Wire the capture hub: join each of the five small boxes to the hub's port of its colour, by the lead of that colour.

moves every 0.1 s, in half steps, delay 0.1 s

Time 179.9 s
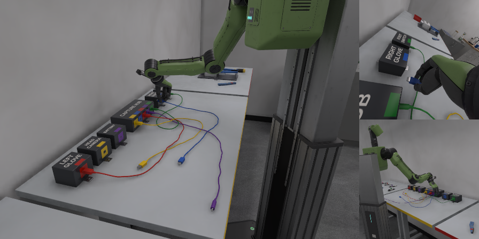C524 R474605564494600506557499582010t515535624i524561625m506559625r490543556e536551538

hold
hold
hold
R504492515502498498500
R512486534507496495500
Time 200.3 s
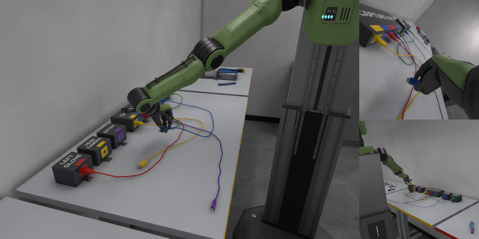C524 R482605481529595513535477591009t514535624i525559626m506559625r490543555e521531473

B541497425
B537497432
B533498440
B528498451
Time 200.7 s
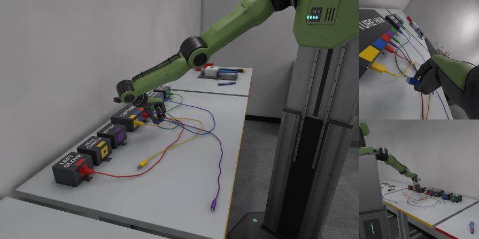C524 R474605500531595506554477581009t514535624i525559626m506559625r490543555e511531484

R502498498 B522499462
R502498498 B516499472
R502498498 B509499484
R502498498
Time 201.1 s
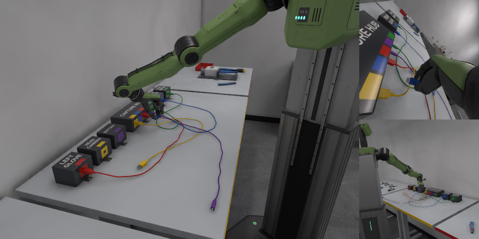C524 R471605511532595503563477574009t514535624i525559626m506559625r490543555e506531490

hold
hold
hold
hold
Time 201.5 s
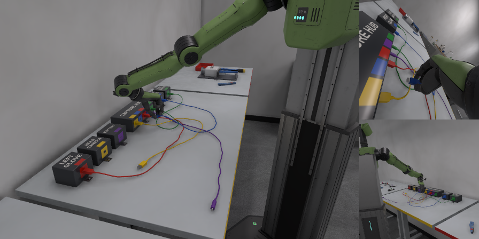C524 R471605512531595502564477573009t514535624i525559626m506559625r490543555e505531491

hold
hold
hold
R496504502502496504500 B500500500
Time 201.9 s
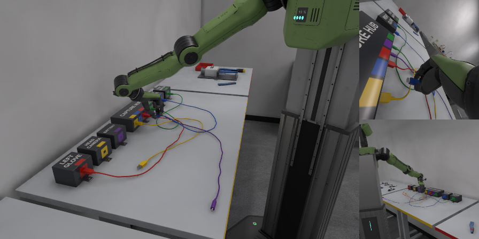C524 R471605512531595502564477573009t514535624i525559626m506559625r490543555e505531491

R489510505505494511500
R485514510506490517500
R483516512508486523500
R485518512509482527500
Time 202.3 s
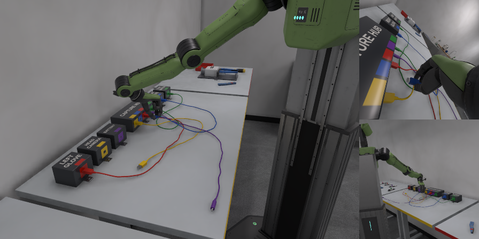C524 R469606513525597506563479575009t514535624i525559626m506559625r490543555e508535493

R489516513509482531500
R489514511505484527500
R489512509502486522500
R485512508498492514500
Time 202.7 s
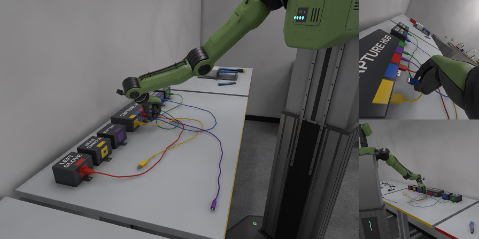C524 R466610516504599513556487582009t514535624i525559626m506559625r490543555e518544501

R483512508497496508500
R483508504
R492502501498500502500
R496498500
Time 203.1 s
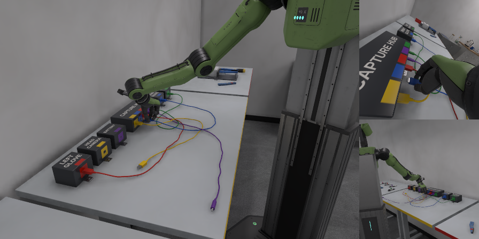C524 R462612518497599512554491584009t514535624i525559626m506559625r490543555e519545502

hold
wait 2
R500500500
hold
hold
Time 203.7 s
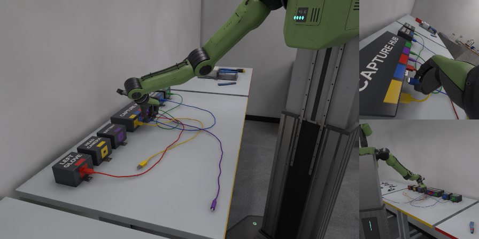C524 R462612518497599512554492584009t514535624i525559626m506559625r490543555e519544502

R496500502
R490500503498500502500
R487500505
R487500505
R492498503498500500500
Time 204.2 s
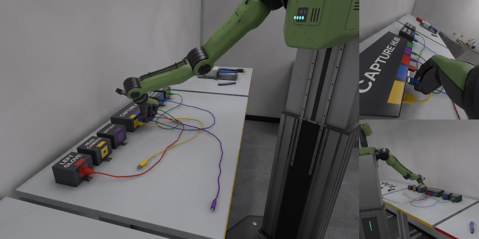C524 R460612518496599511554493584009t514535624i525559626m506559625r490543555e518543502

R492498501
R492500503498500500500
R490500503498500502500
R486498502498500502500
